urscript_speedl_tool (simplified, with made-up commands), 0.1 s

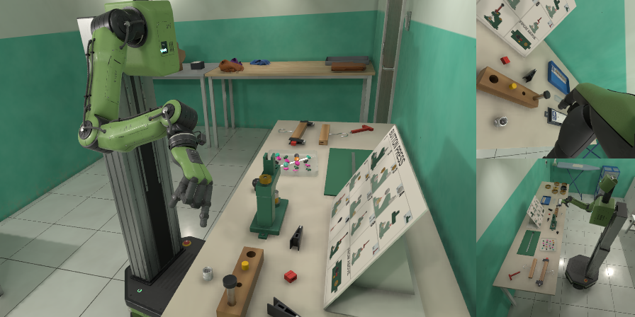R -134 396 617, -33 88 -35, 69 -3 -73, 72, tips 15 -12 123, 15 105 124, 6 44 74, -10 40 66. Base. Camera 574, -2 41 91, 100 6 0

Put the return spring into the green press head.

speedl(in_tool([0.000, 0.000, 0.000, 0.00, 0.00, 0.00]), a=5)
rq_move(65)
set_thumb([0.000, 0.000, 0.000])
set_index([0.000, 0.000, 0.000])
set_middle([0.000, 0.000, 0.000])
set_ring([0.000, 0.000, 0.000])
set_base([-0.076, -0.001, 0.27])
